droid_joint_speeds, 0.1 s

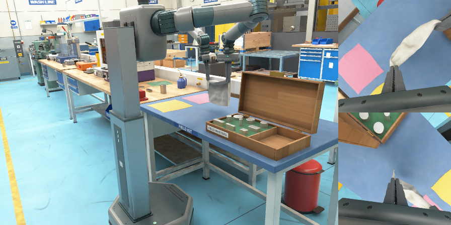R joints 99 42 -119 120 83 -66 46, 509 -210 221, 0 0 -100, -53 85 0, 3. L joints 95 12 -115 113 -101 64 -112, 501 -21 210, 9 -6 -99, -57 -82 0, 3. Torso joints 920. Base. Camera -724 -1501 566, 50 82 -30, 85 -53 -5

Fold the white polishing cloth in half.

[0.16, 0.03, 0.08, 0.13, 0.17, -0.11, -0.15, 0.96, 0.17, 0.08, 0.12, 0.07, 0.32, 0.13, -0.23, 0.99, -0.001, 0.000, 0.000, 0.00]
